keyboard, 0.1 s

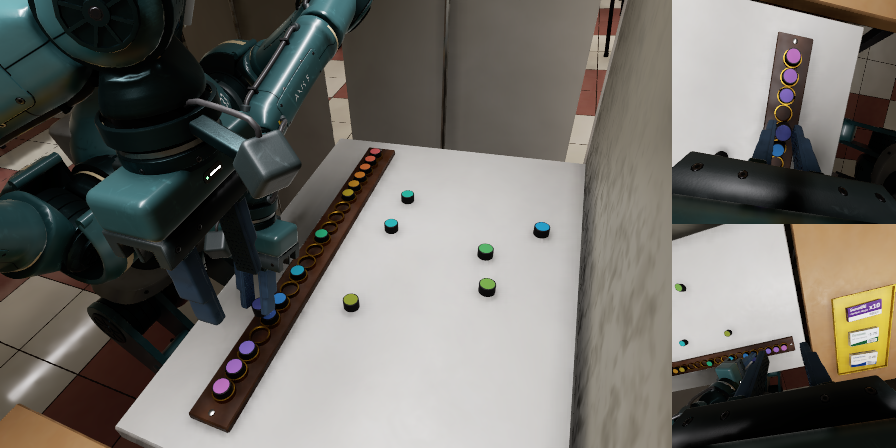R -117 252 249, 0 100 0, -40 0 -92, 44. L -165 464 417, -12 97 -23, -89 -1 45, 22. Base. Camera 532, -8 63 77, 99 12 0

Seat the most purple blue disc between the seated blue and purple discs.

L> a3 f5 s6 q1 x7
